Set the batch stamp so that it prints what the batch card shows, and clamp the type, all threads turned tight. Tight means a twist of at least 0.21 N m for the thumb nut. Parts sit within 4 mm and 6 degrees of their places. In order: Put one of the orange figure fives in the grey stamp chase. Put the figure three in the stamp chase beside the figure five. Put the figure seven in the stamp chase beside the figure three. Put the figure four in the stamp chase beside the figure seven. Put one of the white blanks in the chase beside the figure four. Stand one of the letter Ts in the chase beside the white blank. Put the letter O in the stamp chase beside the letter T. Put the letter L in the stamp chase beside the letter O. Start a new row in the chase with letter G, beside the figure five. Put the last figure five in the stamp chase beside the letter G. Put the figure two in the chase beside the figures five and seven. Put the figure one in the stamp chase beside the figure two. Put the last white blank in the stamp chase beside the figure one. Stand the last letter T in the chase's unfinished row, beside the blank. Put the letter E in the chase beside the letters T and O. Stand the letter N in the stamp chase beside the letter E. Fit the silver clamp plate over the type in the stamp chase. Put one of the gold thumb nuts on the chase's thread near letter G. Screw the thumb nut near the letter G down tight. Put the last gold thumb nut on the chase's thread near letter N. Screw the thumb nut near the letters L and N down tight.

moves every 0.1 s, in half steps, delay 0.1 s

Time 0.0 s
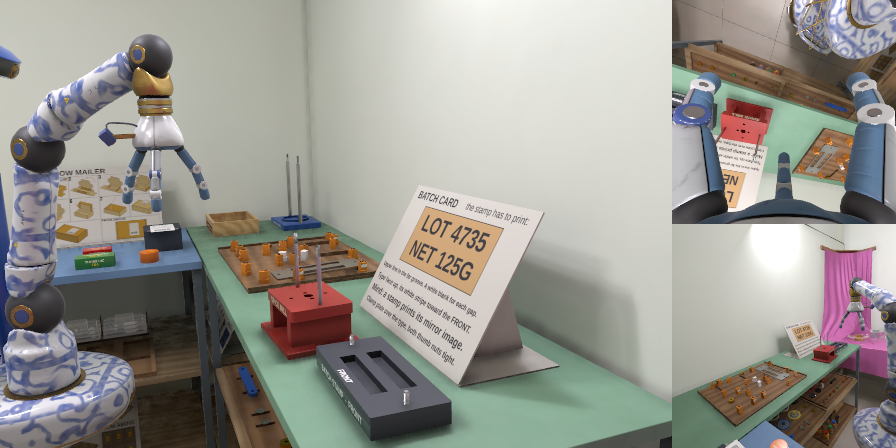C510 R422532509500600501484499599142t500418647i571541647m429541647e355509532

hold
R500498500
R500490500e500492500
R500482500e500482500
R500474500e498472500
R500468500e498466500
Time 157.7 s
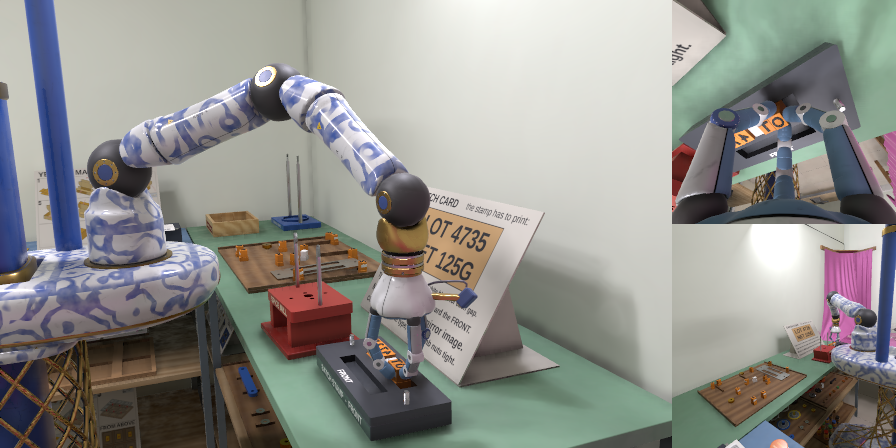C510 R525590444499600502432501427014t500481647i507503642m485510647e479488497

Ri503501500m498500499
Rt500498500i503502501m498500500
Rt500495500i507504502m494502500
Ri508506503m495502500
Rt500498500i508506503
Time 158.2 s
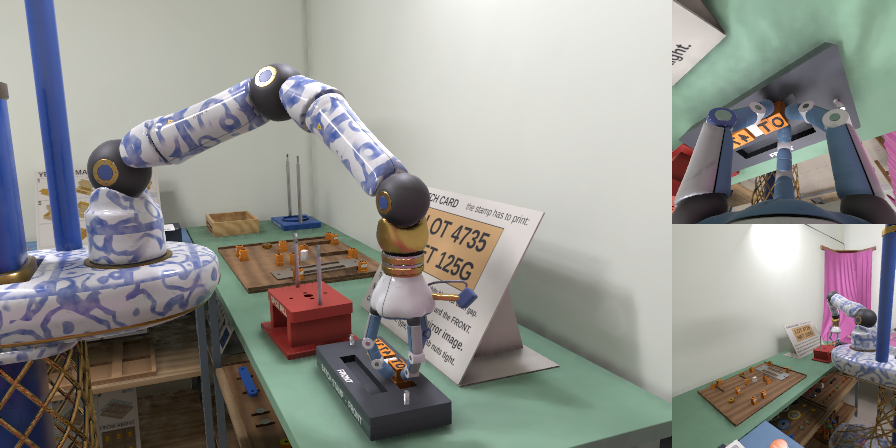C510 R525590444499600502432501427022t500477647i511505643m482511647e479488497

Ri506505502m499500499
hold
hold
Ri501501501
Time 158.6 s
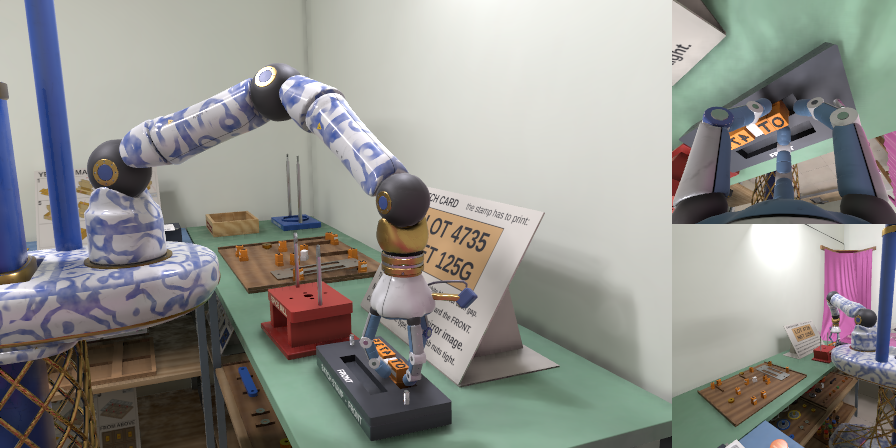C510 R525590444499600502432501427032t500475647i519511646m479512646e479488497

hold
Ri501501500
R500496500
R500482500
R499464504t500499500i501501500m499501500
R498456523500492500500
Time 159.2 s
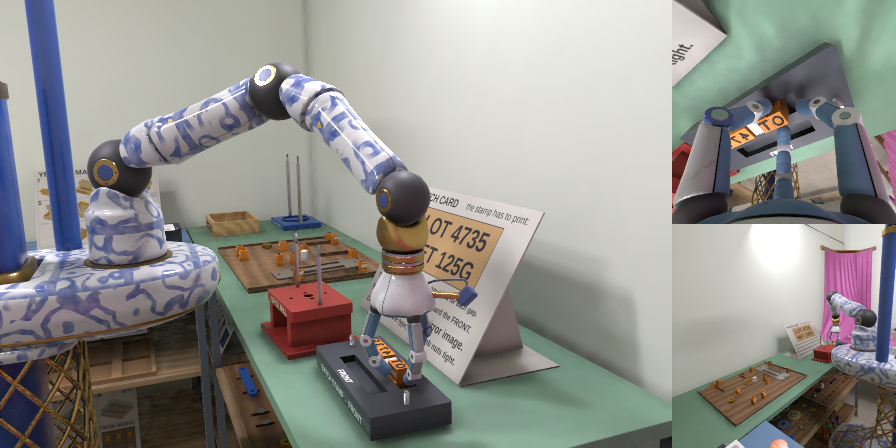C510 R525588444500600502432501427033t500475647i521512646m479512646e478487497

R497456545500484500500
R496452571500474500500
R494450589500466500500
R493456604500462500500
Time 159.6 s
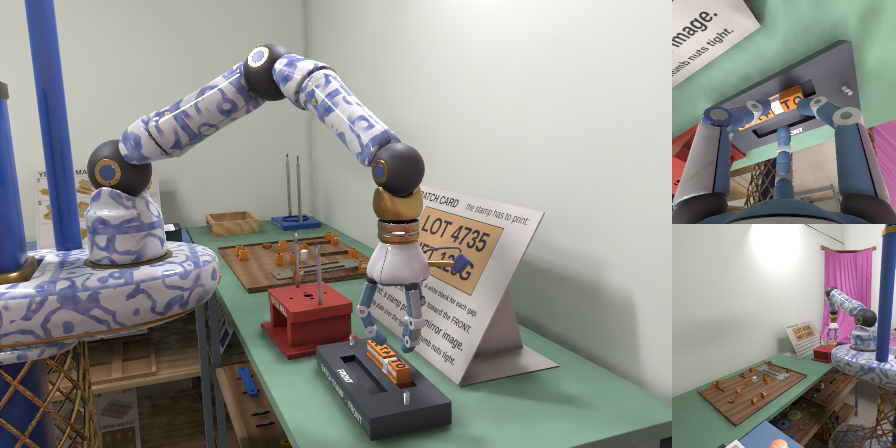C510 R524577456500600502443501418035t500474647i522513646m478513646e473474508

R492464607502460501500e467452565
R491470609501458503500
R489476609499458502500
R487480610500458500500
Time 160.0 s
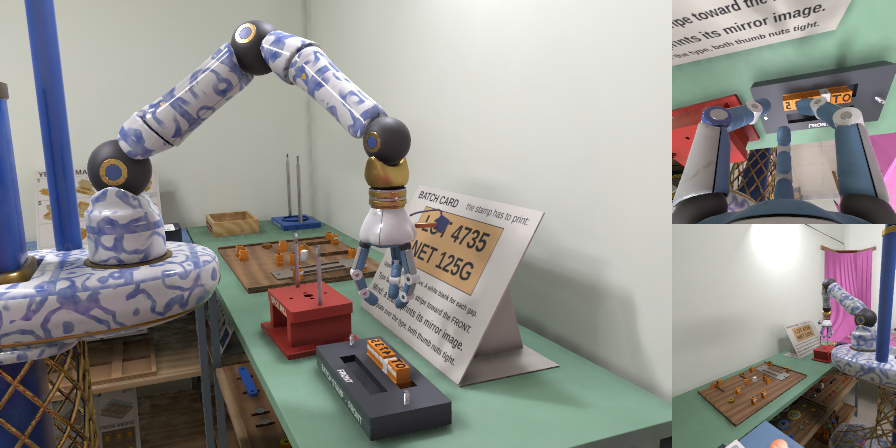C510 R522569479500600501471501404035t500474647i522513646m478513646e465464521

R484480611502458501500
R483480608501458503500
R483482608500458500500
R478488609500460500500
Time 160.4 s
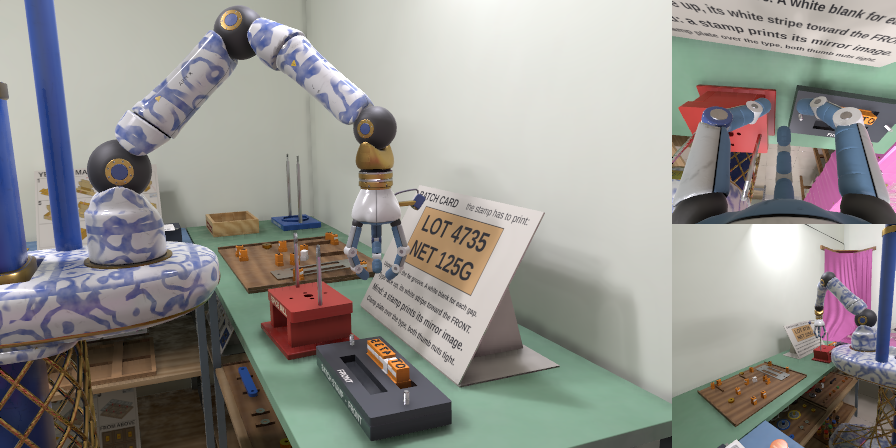C510 R519565503500600501502501400035t500474647i522513646m478513646e455456530

R475490608502460501500
R473494607502458501500
R471496606500458500500
R467498605499458502500
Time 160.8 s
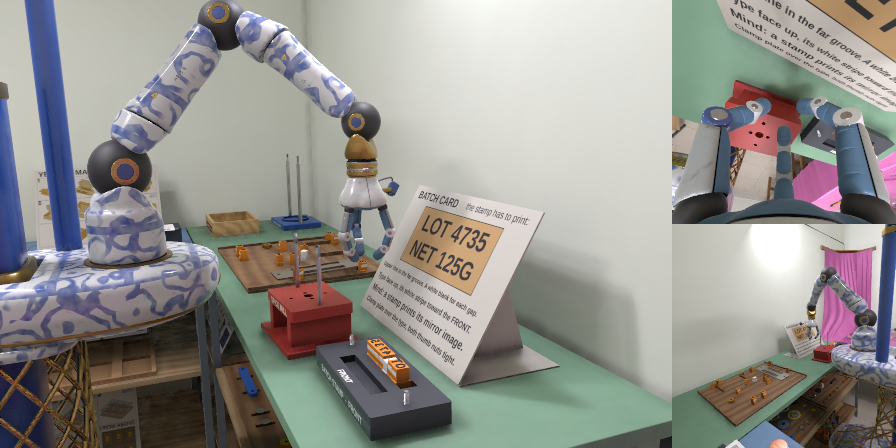C510 R514564524500600501529501404035t500474647i522513646m478513646e449453535

R465498604499458502500
R463504604502458501500
R460512602502458501500
R458522600500458500500
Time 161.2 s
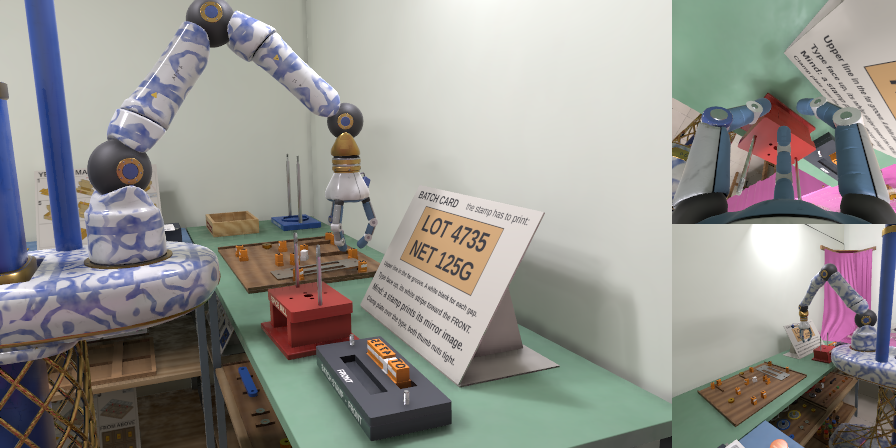C510 R506564547500600500558500418035t500474647i522513646m478513646e442451541

R456530599500460500500
R455534597502460501500
R454536594502460501500
R452538593501460498500
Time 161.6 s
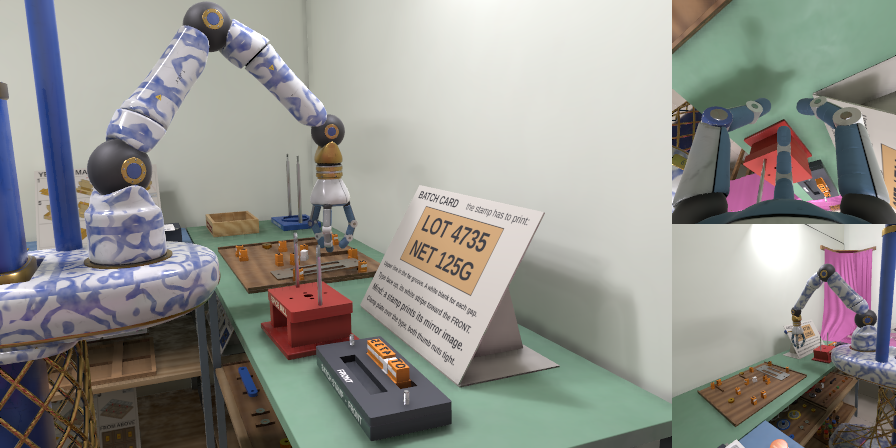C510 R497570568500600500580500440035t500474647i522513646m478513646e439453549

R450538595500460500500
R450536595502460501500
R449536590502462501500
R455534580502466501500
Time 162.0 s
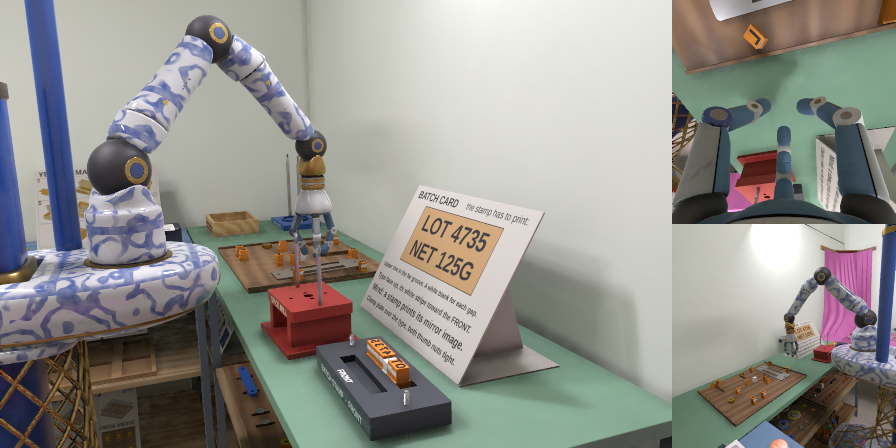C510 R485579591500600500595500470035t500474647i522513646m478513646e437459561

R461528567503472499500
R473518548501480498500
R480512531500486500500
R492506516
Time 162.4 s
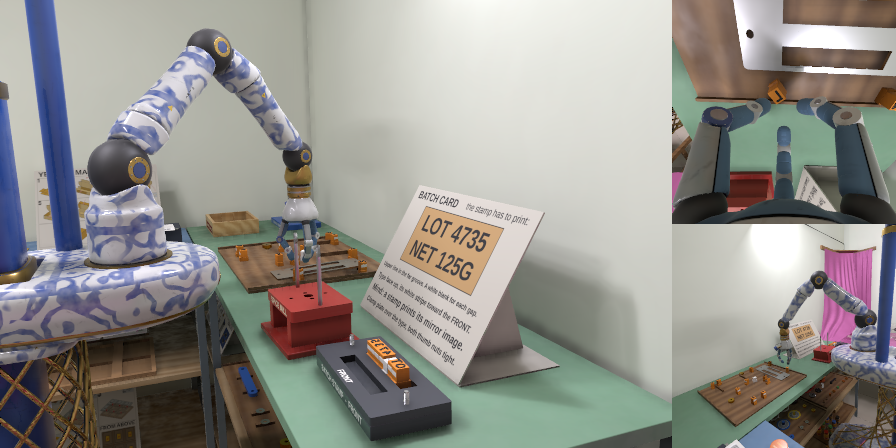C510 R477584603500600500599500488035t500474647i522513646m478513646e435463566

R499502504
hold
hold
R501518498502498501500
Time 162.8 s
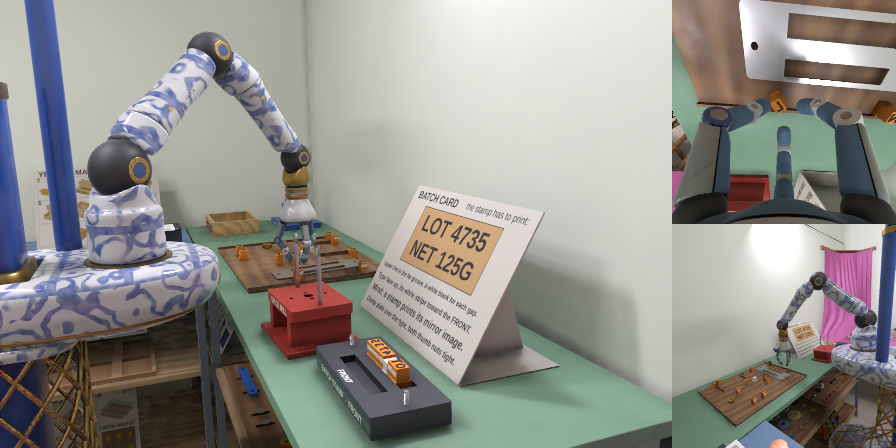C510 R476585606500600500600500490035t500474647i522513646m478513646e435464567

R501536498
R500540500
R499534502
R500520500
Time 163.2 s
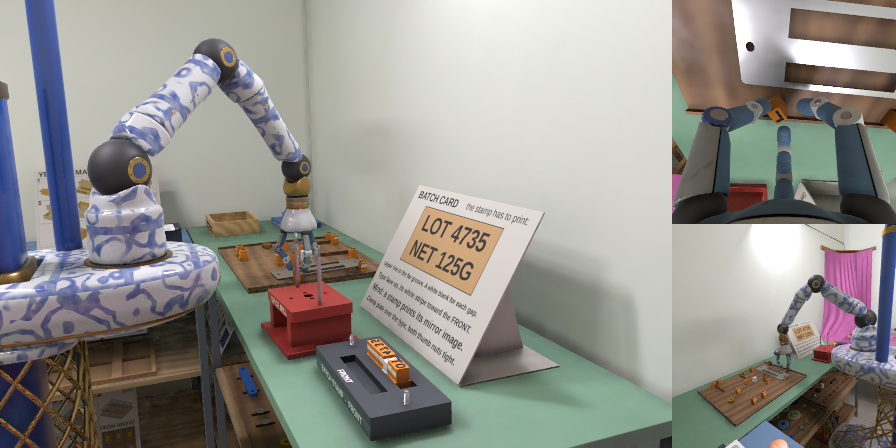C510 R476592606500600500600500491035t500474647i522513646m478513646e438467569

hold
hold
Rt500503500i498499500m502499500
R500498500500498500500t500509500i493496500m507496500
Rt500513500i490494500m510494500
